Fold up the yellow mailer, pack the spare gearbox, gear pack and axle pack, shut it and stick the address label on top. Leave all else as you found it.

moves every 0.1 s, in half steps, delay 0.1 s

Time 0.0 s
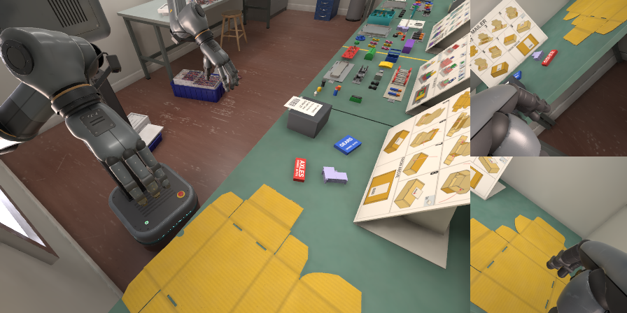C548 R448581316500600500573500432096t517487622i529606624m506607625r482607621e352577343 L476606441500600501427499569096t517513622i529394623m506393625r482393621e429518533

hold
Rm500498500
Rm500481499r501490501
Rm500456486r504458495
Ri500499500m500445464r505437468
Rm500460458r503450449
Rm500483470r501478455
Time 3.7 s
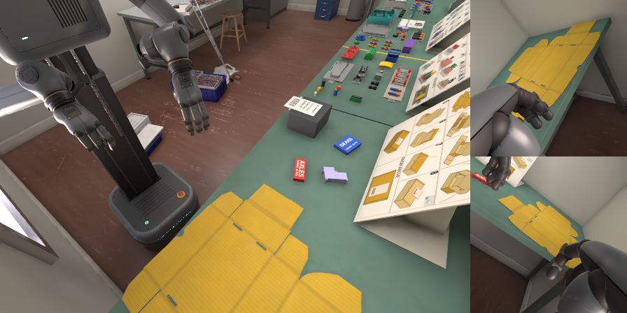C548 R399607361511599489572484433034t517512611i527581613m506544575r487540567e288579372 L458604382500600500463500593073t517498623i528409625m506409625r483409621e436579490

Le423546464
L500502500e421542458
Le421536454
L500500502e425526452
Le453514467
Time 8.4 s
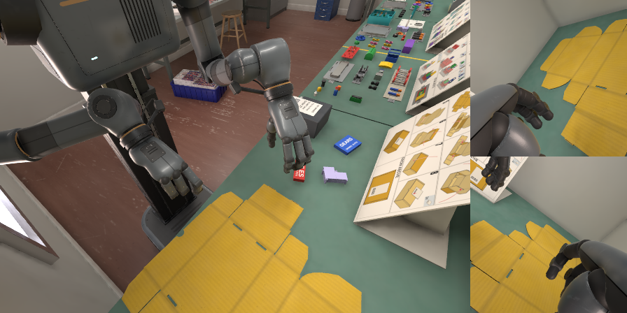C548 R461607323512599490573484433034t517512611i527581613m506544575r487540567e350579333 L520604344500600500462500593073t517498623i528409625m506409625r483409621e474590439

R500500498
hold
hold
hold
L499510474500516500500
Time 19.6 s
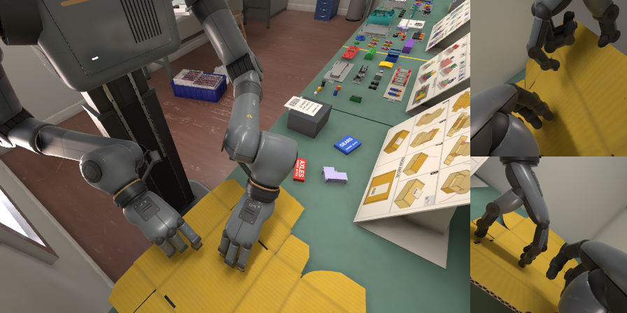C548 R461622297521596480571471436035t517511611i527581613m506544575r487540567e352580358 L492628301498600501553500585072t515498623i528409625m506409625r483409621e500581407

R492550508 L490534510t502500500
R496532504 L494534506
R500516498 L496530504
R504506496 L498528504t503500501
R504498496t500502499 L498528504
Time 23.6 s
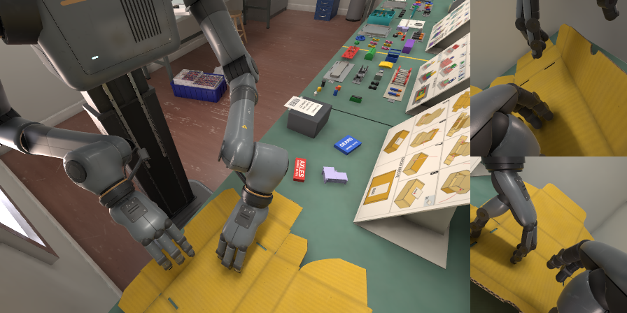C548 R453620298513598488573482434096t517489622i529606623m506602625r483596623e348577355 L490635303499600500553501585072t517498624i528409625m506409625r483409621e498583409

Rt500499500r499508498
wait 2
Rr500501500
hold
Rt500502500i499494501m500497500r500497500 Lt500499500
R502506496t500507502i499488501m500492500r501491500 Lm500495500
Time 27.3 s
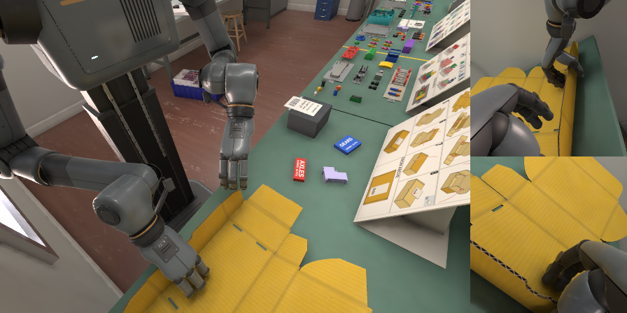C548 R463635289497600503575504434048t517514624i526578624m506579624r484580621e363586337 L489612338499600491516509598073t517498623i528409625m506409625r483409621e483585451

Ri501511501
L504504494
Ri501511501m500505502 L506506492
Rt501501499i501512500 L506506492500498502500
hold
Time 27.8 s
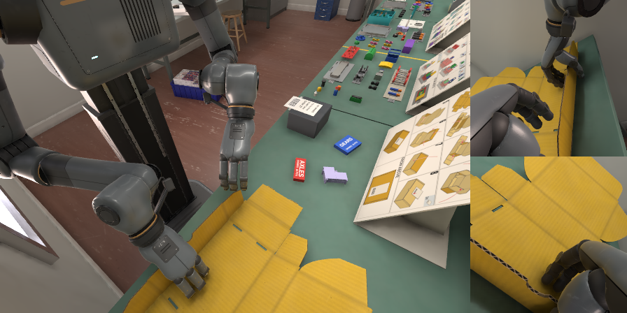C548 R463635289497600503575504434049t517513624i526578625m506579625r484580621e363586337 L489613338499600491516509598073t517498623i528409625m506409625r483409621e483585450

Ri501513500m500506501
hold
hold
Lt500501500i500498500m500504499r500501500
Rt500501500 Lt500505500i500494500m500518493r501513498
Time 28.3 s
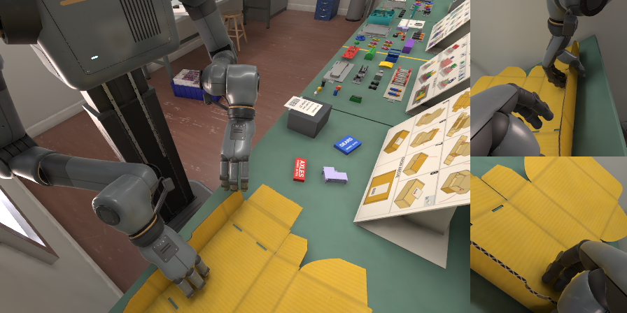C548 R462635289498600503575504434050t517514623i527580625m506580624r484580621e363586337 L489613338499600491515509598073t517498623i528409625m506409625r483409621e483585451

Ri501512500 Lt500511500i501489500m500540475r503539483
Lt500512499m500540460r503548459
Lt501509498i501493499m500525461r502532453
Rt499500501m500506502 Lr500512468
Lr500502488
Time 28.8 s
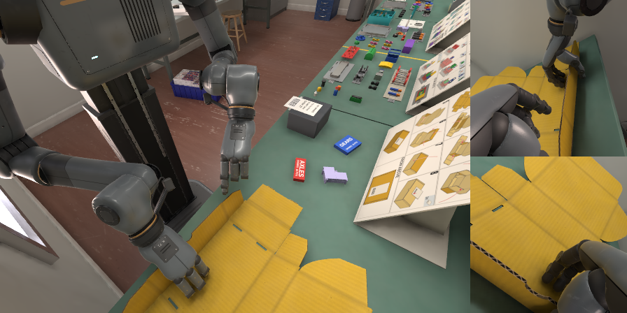C548 R462635289498600503575504434050t517514623i527580625m506580624r484580621e363586337 L489613338499600491515509598069t517512622i529396624m506455585r487459582e483585451

Lm500500497r500500494
hold
Lm500500499e490504496
Rt500502500 Le466512489
Le446516483
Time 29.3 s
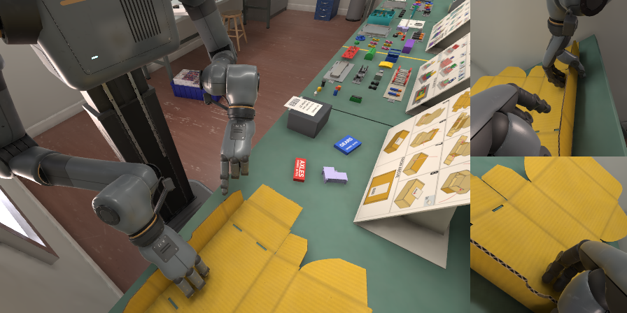C548 R462635290497600502575504434051t516513624i527580625m506580624r484580621e363586337 L489613338498600491515509598071t517513621i529395624m506456575r487460567e482585450

Rt500502499 Le441516478
Le458510483
hold
Rt500501500
hold
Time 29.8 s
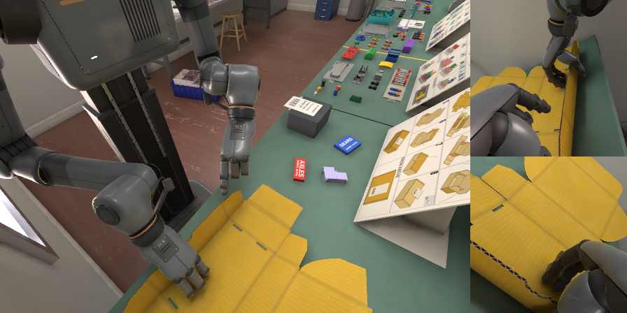C548 R462635290497600502575504434049t517514623i527580625m506580624r484580621e363586337 L489613338498600491515509598071t517513621i529395624m506456575r487460567e471588446

hold
Rt501501500 L506514490494496496500t500492502i500505501
R500524496 L508522486488490492500t499486502i499510501
L506526486486488492500t499486502i499511501
Rt500500501 L508526484486488492500i499512496
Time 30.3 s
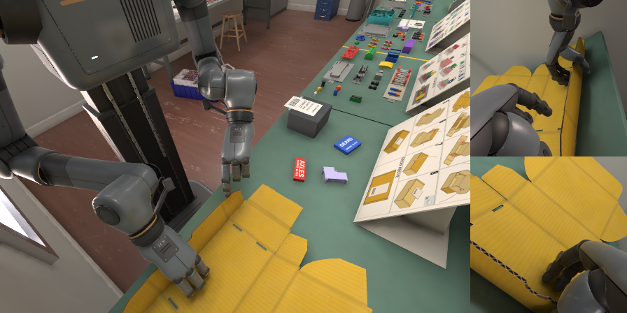C548 R462635289497600503575504434050t517514623i527580625m506580624r484580621e363586337 L490616336503599485511514598057t517504623i528403625m506456575r487460567e468588448

L508526484486488492500i499512491
L508526484486488492500
Rt500501500 L508526486486486492500t500513497i500504493
L508526484484486492500t500501500i500503499
Rm500507502 L506528482484488490500t501485501i499511498m500500498r500500498
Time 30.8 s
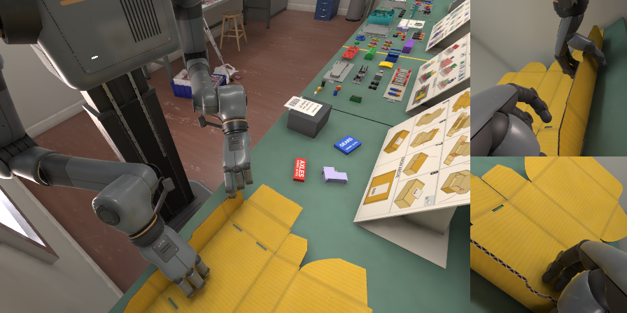C548 R462635289497600503575504434051t517513624i527581625m506580624r484580621e363586337 L491622333514595473501528596049t516503624i527418615m506456575r487460567e458587451

L505526478486488490500t500494500i500501498m500501500r500501500e460496493
Ri501510500 L495520468490492494500t500497495m500500501r500500501e480502485
L487512458496500500500t500499491m500500501r500500501e509508480
L499504458502512508500t500498492e567514482
L517500462506524516500t500497493i500499500
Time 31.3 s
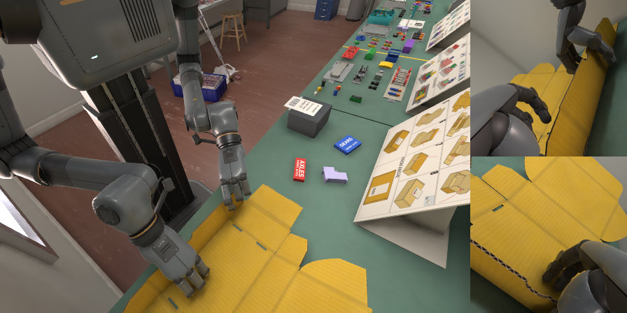C548 R462635289497600503575504434051t517513624i527582625m506580624r484580621e363586337 L490626324518592465499536593036t517491617i527420613m506456575r487460567e456588447

Ri501508500 L525500467509528522500t500495498i500504499
Rt499501499 L523500467511528520500t500488501i499512497m500500497r500500497
Ri501507500 L517496456510526516500t499500500i500499500m500499500r500499500
R498524498i501506501 L512496442506522510500t500502496m500500501r500500501
L498498432504516506500t500504495
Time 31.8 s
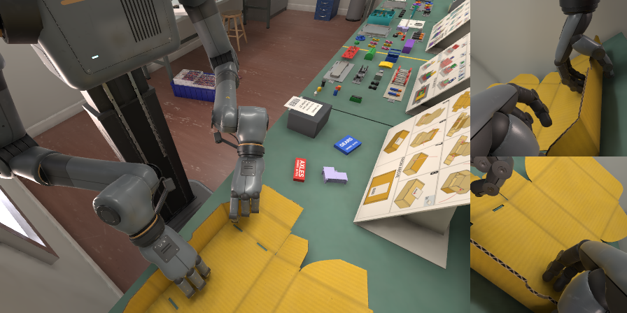C548 R463635289497600502575504434051t516514623i527582625m506580625r484580621e363586337 L494626314496596471517530594033t517488614i527422613m506456575r487459566e488587437

Ri500505500 L482498431500514504500t500501495
L471498447496520508500
Rt500500501i500504500 L471500467492528516500
L475500481489530520500e547480479
Rt501501501 L476500489491530520500t500499500
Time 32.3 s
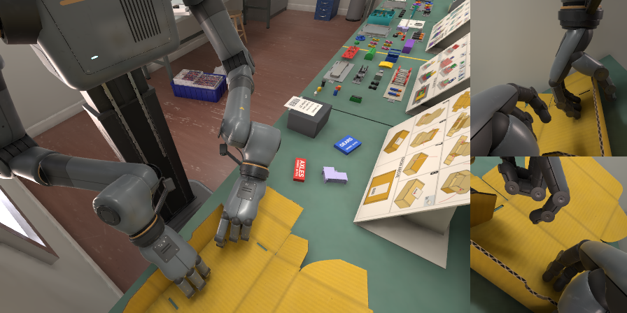C548 R463635289497600502575504434052t516513623i527582625m506580625r484580621e363586337 L487625303482593469531535588035t517490609i527419613m506456575r487460567e496585426

Ri500503500 L474502491493530520500t501498500
L470504491493530520500
Ri500502501 L460504495494526518500t501499501
L456504499496520514500
Rt500502500i500501501 L470506499500512508500t500500502
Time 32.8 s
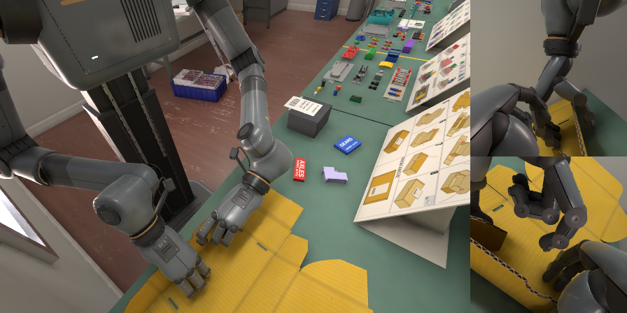C548 R463635289497600502575504434052t517513624i527582625m506580625r484580621e363586337 L477625302459586470546548575033t517488610i527419613m506456575r487460567e503581420

Ri500501500 Lt500500502
L500504496
L502504496500500500500
Ri500501500
Ri500499500
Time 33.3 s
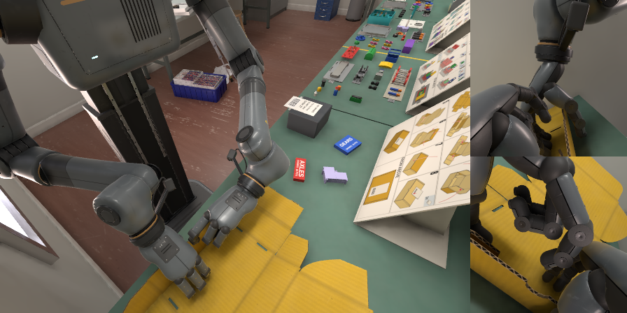C548 R463635289497600502575504434051t517514624i527582625m506580625r484580621e363586337 L474625303457586471548549573033t517488612i527419613m506456575r487460567e503581418

L506502496500498500500t501501500
L526500493502492496500
Rt501502499 L546498491504484490500
L546498493506476486500
Ri500498500 L536502499508470484500
L532504503508468482500
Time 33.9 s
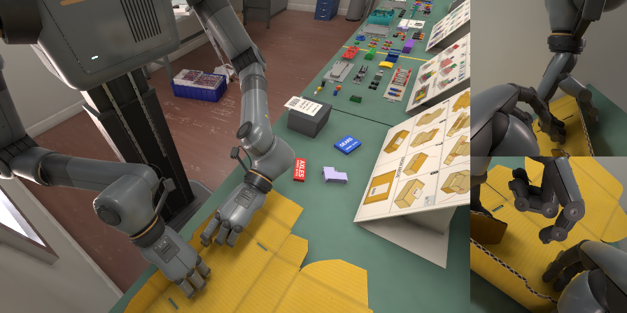C548 R463635289497600503575504434049t517515623i527581625m506579624r484580621e363586337 L483625302468590469541542581034t518489612i527419613m506456575r487460567e504581423

Rt500500501 L530504507509468480500
Ri500498500 L530504513509468480500t499500500e447526527
L535502519508470482500
Rt500501500i500497500m500508501 L557492526508484488500
Rm500508502 L579482530504502494500
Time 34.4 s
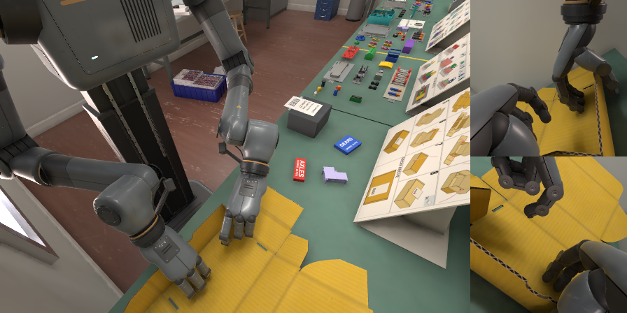C548 R463635289497600503575504434051t517513624i527581625m506580624r484580621e363586337 L491625305491595470523531592034t517489612i527419613m506456575r487460567e495586429

Rm500508502 L585470524502520498500
Ri500496501 L580464514500532496500
L572482494492532492500e564456486
Rt500501500 L567510476482524490500
Ri500496500 L561532466474516487500
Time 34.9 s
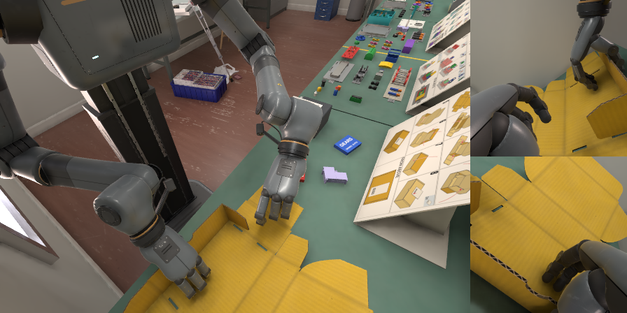C548 R463635289497600503575504434051t517513623i527581625m506580625r484580621e363586337 L512618311492595471541530586034t517489612i527419613m506456575r487460567e513574431

L553546459468512485500
L547556455470510485500
Rt499501500 L543558451474508487500
L519550453484504492500
L495534456
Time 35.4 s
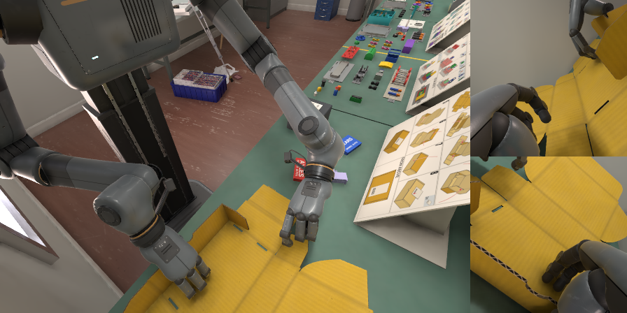C548 R463635289498600502575503434050t517514623i527580625m506580625r484580621e363586337 L526630300498585448555545571034t517489612i527419613m506456575r487460567e512576419

L477504473502500496500
Rt500501500 L464476491504500496500
L454462503508500494500
Rt501501500 L444458500510500492500
Ri500496499 L440464482510500492500
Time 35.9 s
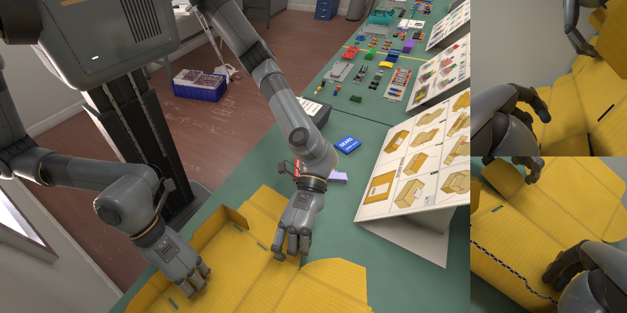C548 R463635289497600502575504434050t516514623i527580625m506580625r484580621e363586337 L519629295502586448557542571035t516489612i527419613m506456575r487460567e511576417

L441476462510498492500t501499499
L448494445510498492500
Rt500500501i500497500 L460512437510500492500
L472530435t501499500
L486536446
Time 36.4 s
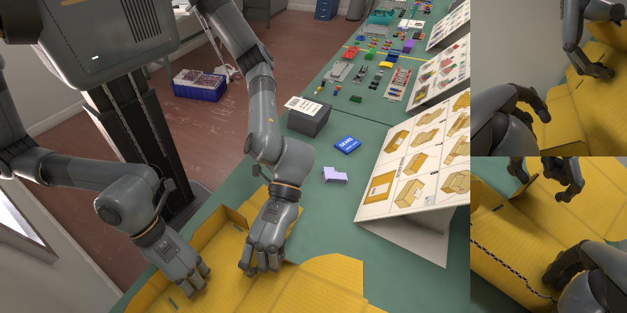C548 R463635289497600502575504434050t517513624i526578624m506581624r484580621e363586337 L504624283509590457560530574034t517489611i527419613m506456575r487460567e507576405

Ri500499501m500506502 L498510486
Rt501502500 L511478530
Ri500500501 L524474555496500502500
Ri500501500 L538482563494500506500
Ri500501500m500506502 L544484569498500512500
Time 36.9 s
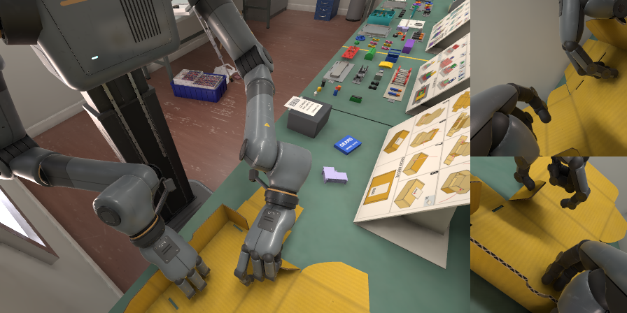C548 R463635289497600503575504434050t517513624i526578625m506581625r484580621e363586337 L506623287508589455560532574033t518488611i527419613m506456575r487460567e510576414

Rt500502499 L548478575504498516500t499500500
R496524500i500502500 L544480575513498518500
Rm500506502 L538488571523500523500
L534500571529500523500
Ri500503500m500505502 L532514577529498519500
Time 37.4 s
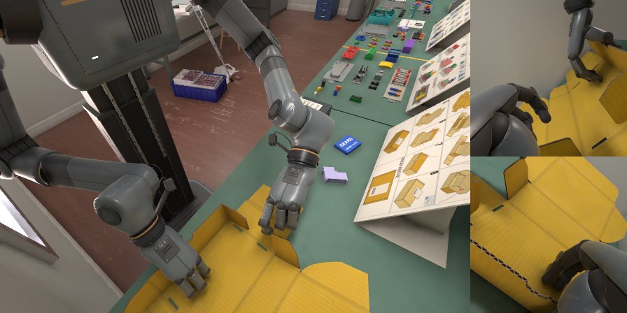C548 R463635289497600502575504434049t517514623i526578624m506581624r484580621e363586337 L516618307496593463554534577033t517488611i527419613m506456575r487460567e516572427

Ri500503501 L524536577526498511500
Ri500504501m500505503 L514558572522498501500
Rt500500501 L506568558518500497500
L503570542512500494500
Ri500505500 L501560520506500496500
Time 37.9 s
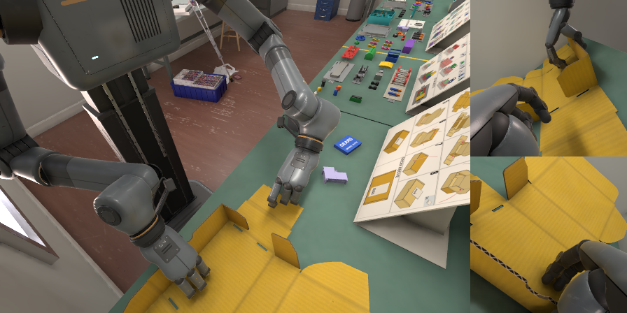C548 R463635289497600502575504434049t517514623i526578625m506581625r484580621e363586337 L520629328490598483550519584033t517488611i527419613m506456575r487460567e517569438

Rm500504502 L498548504504500498500
L498528496
Ri500504501 L502510496
Lt500501501
hold
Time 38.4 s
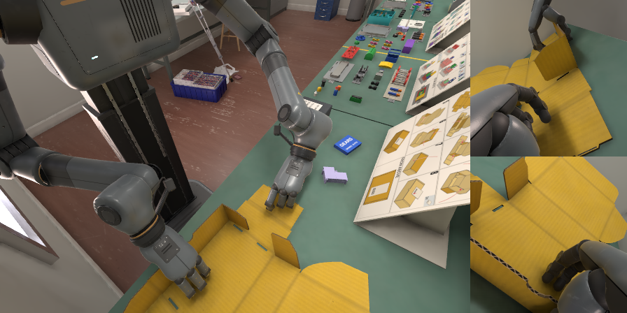C548 R463635289497600502575504434051t517513624i527580625m506581625r484580621e363586337 L520638331493599487551515585033t517488611i527419613m506456575r487460567e516571438

L502508494
Ri500504500m500503502 L498506488
L495504482t500502502
Rt501501500 L493504480
Rt501502499 L493504482498502504500
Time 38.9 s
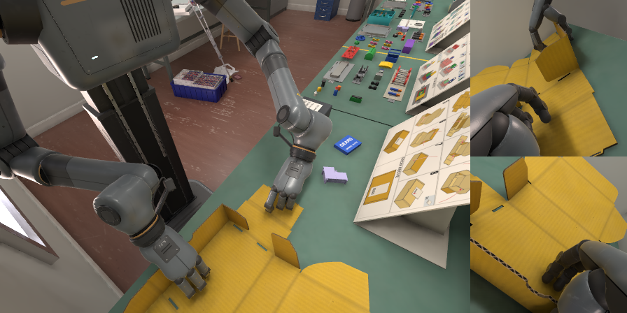C548 R463635289497600502575503434051t517513624i527580625m506581625r484580621e363586337 L519638330493599487551515585035t518489612i527419613m506456575r487460567e516571437

L494500490486502510500t499499501
Rm500502502 L498492496474500517500
Ri500504500 L502488498469500519500
Rt499500500 L502484498472500517500t500496499
Rm500503501 L502478496474500515500
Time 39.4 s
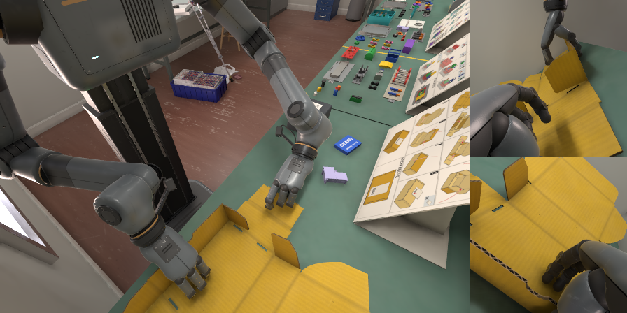C548 R463635289497600502575503434049t517514623i527580625m506580625r484580621e363586337 L518635329482594470549535580037t517492613i527419613m506456575r487460567e513573439

L500474492478500513500t501495498
Rt500500501 L496472488488500510500t501495498
Ri500504500 L490474484t500494498
Rm500502502 L487478478502500500500
L483480474508500496500
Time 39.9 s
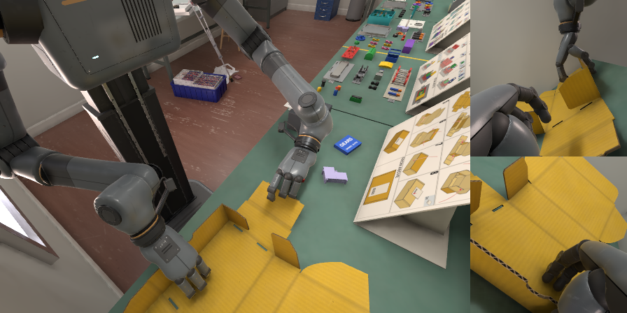C548 R463635289497600502575504434051t516513624i527580625m506581625r484580621e363586337 L518628329476589460546546576035t517490612i527419613m506456575r487460567e511573442

Rt501501500i500503500 L477478467512500492500t500495499
L473480463516500490500
Rm500501502 L469484457516500492500t500495499
L467492455514500494500
Ri500502500 L465500455508500496500t500496501
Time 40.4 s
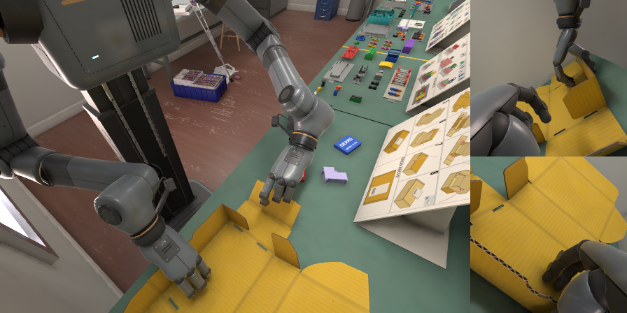C548 R463635289497600502575504434052t517513624i527581624m506581625r484580621e364586337 L513621322485595475549530582031t517486609i527419613m506456575r487460567e517570437

L465508455t500498502
Ri500501501 L467520459
Rt500502500i500500501 L471530463t499503503
R496524500506500506500m500501502 L475534467t499507503
Ri500499500m500501501 L481526469t499508503
